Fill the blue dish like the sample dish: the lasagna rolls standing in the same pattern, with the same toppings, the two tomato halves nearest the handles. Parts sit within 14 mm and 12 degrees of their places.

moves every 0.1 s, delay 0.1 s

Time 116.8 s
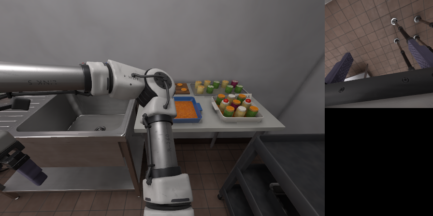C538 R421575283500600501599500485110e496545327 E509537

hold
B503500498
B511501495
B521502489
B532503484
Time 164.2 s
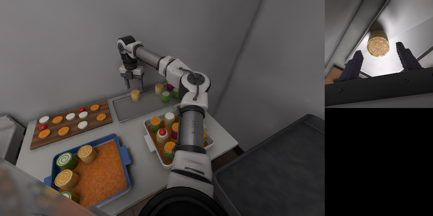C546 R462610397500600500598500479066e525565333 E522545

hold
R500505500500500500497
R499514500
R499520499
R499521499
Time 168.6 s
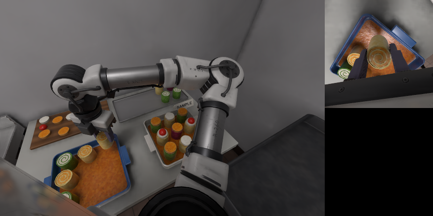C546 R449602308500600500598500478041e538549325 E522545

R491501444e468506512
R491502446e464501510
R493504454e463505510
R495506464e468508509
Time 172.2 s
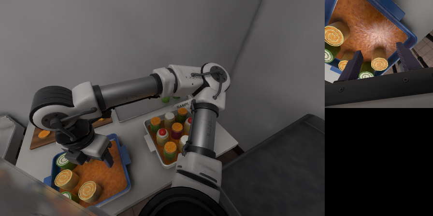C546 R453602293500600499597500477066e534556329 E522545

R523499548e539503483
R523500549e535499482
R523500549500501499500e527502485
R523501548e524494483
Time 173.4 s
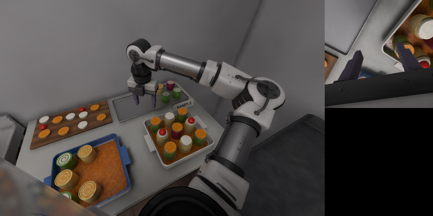C546 R483601356500600499596500473066e562558314 E522545

R523501548501501500500
R522501548501501500500
R522500548
R522501549500501499500
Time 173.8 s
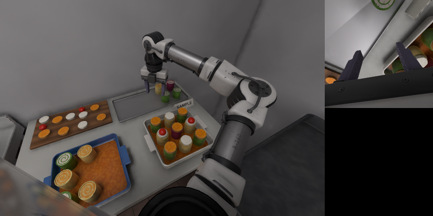C546 R492601374500600499596500472066e560560317 E522545

R522501549
R521502548501501500500
R521503548501501500500
R521504548
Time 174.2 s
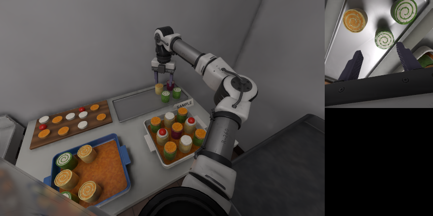C546 R502601395500600499596500471066e552561322 E522545

R520508547501501499500
R519511544
R515516535501501499500
R509521524
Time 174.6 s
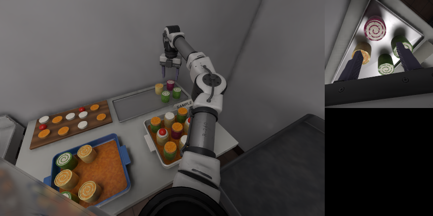C546 R512605417500600499595500469066e536563330 E522545

R504516513
R500507505
hold
R499500500
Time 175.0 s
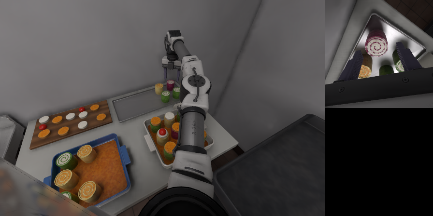C546 R514610421500600500595500469066e527567333 E522545

hold
hold
R499500501
hold
hold
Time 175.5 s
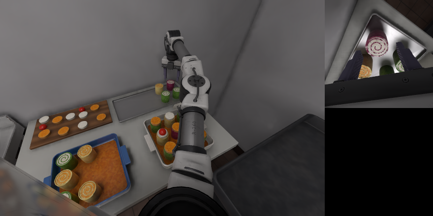C546 R514610422500600500595500469066e526567333 E522545

R500500500
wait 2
R498509501500500500497
R498518502
R498521502
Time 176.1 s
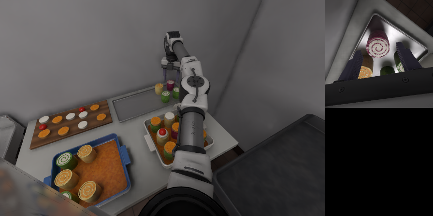C546 R513612422500600500595500469066e526567334 E522545

R499519501
R500514500
R501510500500500501497
R500505500
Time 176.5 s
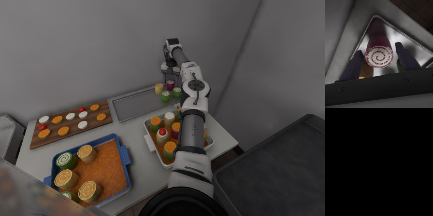C546 R513620422500600500595500469060e527571334 E522545

R500502500500500500497
hold
R500500500500500500497
hold
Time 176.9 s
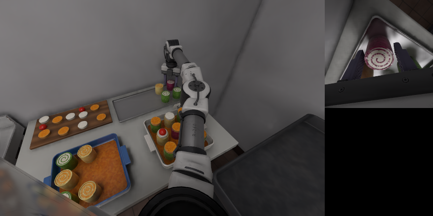C546 R513621423500600500595500469054e528572334 E522545

R500500500500500500497
hold
R499500500500500500497
hold
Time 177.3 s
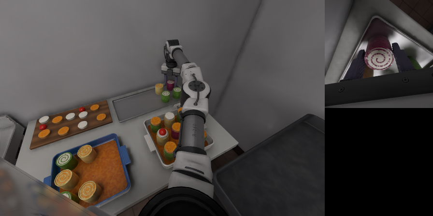C546 R513621423500600500595500469049e528572334 E522545

R500500500500500500497
hold
hold
R500500500500500500497
hold
hold
R500500500500500500497
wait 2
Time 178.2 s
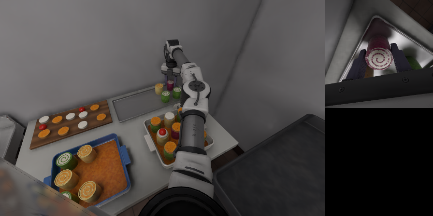C546 R513621423500600500595500469046e528572334 E522545

R500489500
R500477499500500500497
R496464493
R491459486
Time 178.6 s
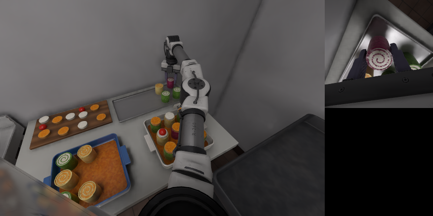C546 R513616422500600500595500469044e527570333 E522545

R485467476500500500497
R480480465
R477490458
R474495454
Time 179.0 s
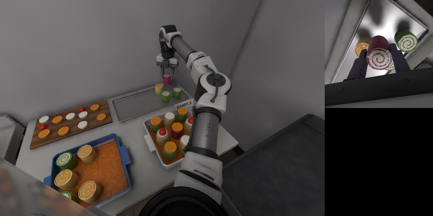C546 R506602410500600500595500469043e538562329 E522545

R472498452
R471500452
R471500452500500501497
R471500452
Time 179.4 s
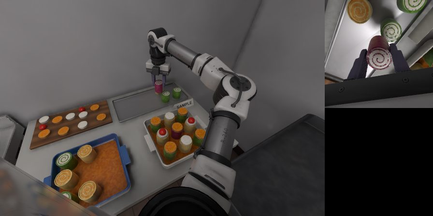C546 R494602390501600500595500469042e551560322 E522545

R472499452
R472499453
R472500453
R471499452
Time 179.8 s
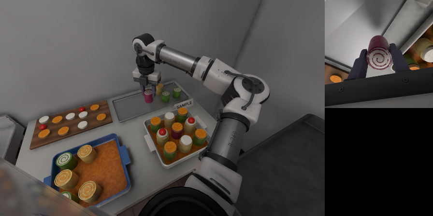C546 R484602372500600501595500469042e556559319 E522545

R471499452
R471499453
R471500453
R471500452
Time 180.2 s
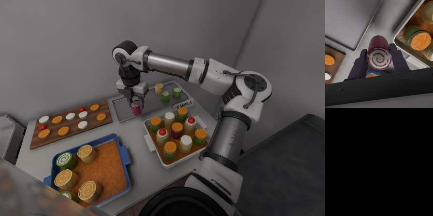C546 R472602351500600501595500469041e556556318 E522545

R471499452
R471499453
R472500453
R472500453
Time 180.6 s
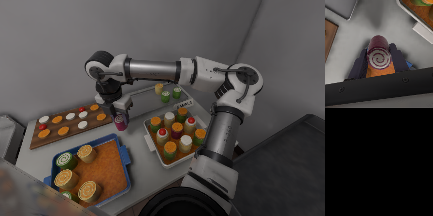C546 R458602328500600501595500469041e550552321 E522545

R472499453
R472500453499500500500e466501515
R472501452e461506517
R472502453e460499513
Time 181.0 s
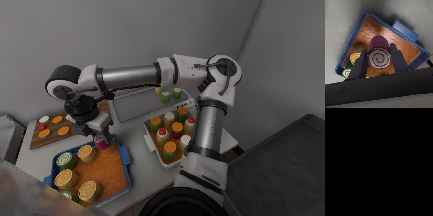C546 R446602308500600500595500469041e537549325 E522545

R476503459e460502511
R481506467e465511511
R488506481e478509507
R496502493
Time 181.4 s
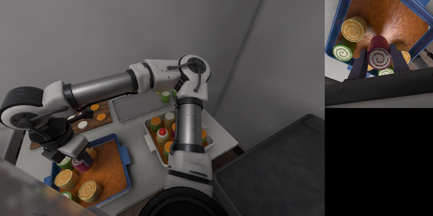C546 R437604291500600500595500469041e520551330 E522545

hold
R500500500
hold
R500507500
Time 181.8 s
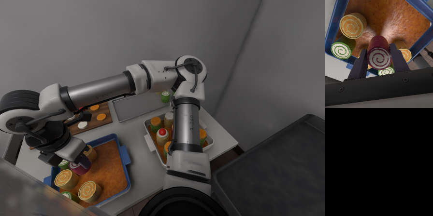C546 R437605290500600500595500469041e518552331 E522545

R500515500
R500522500
R500524500
R500522500
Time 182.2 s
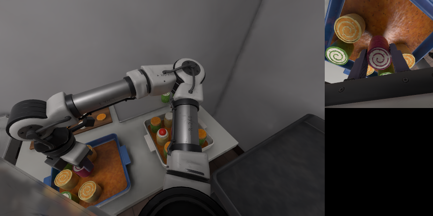C546 R437612290500600500595500469041e518554332 E522545

R501518500
R500513500
R500508500
R500504500
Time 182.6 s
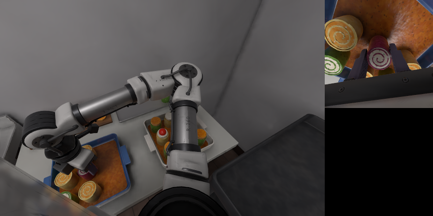C546 R437619291500600500595500469041e517557333 E522545

hold
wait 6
R501500499500500500525
hold
hold
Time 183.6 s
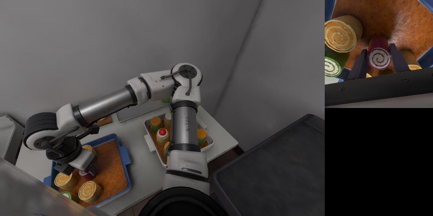C546 R437620290500600500595500469041e517558333 E522545

hold
hold
hold
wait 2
R500487501
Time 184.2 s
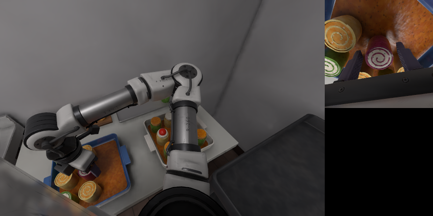C546 R437620290500600500595500469066e517558333 E522545

R500473502
R503463506
R508460513
R518471526
